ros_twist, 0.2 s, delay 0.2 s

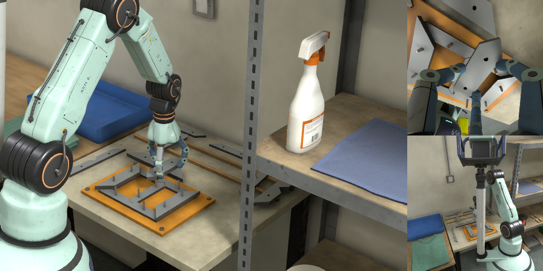R 373 229 83, 0 2 -100, 39 -92 -2, 60, tips 0 -26 147, 37 24 146, -37 24 147. Base. Camera -281 -1295 1059, 40 79 -47, 89 -45 1

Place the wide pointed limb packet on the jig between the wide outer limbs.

twist: {linear: {x: -0.080, y: -0.022, z: -0.008}, angular: {x: 0.00, y: 0.00, z: 0.00}}
gripper: {position: 0.045}
thumb: {thumb_x: 0.000, thumb_y: 0.000, thumb_z: 0.000}
index: {index_x: 0.000, index_y: 0.000, index_z: 0.000}
middle: {middle_x: 0.000, middle_y: 0.000, middle_z: 0.000}
cmd_vel: {linear: {x: 0.000, y: 0.000}, angular: {z: 0.00}}
